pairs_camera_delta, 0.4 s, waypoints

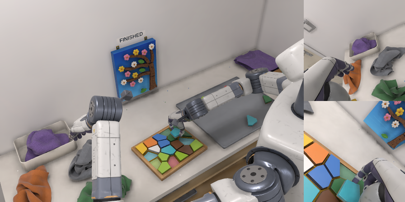R 113 140 1336, 5 77 63, -63 -47 62, 26, tips 15 19 124, 15 73 125, 6 45 62, -10 43 56, -22 42 51. L -183 127 915, 5 77 63, 79 36 -49, 96, tips 15 12 123, 21 -106 124, 4 -106 125, -12 -107 122, -28 -104 102. Base. Camera 1028, -5 -77 -63

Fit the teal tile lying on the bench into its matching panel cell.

R: position x=-81 y=+47 z=-51 rotation rx=+2.1 ry=-2.2 rz=+0.3 grip=-15 thumb thumb_x=+1 thumb_y=+11 thumb_z=-2 index index_x=+1 index_y=-12 index_z=-2 middle middle_x=+0 middle_y=+0 middle_z=+0 ring ring_x=+0 ring_y=-1 ring_z=+0 little little_x=+1 little_y=-1 little_z=+1 | L: position x=+0 y=+0 z=+0 rotation rx=+0.1 ry=+0.0 rz=+0.0 | base forward=+0 left=+0 turn_left=+0.0
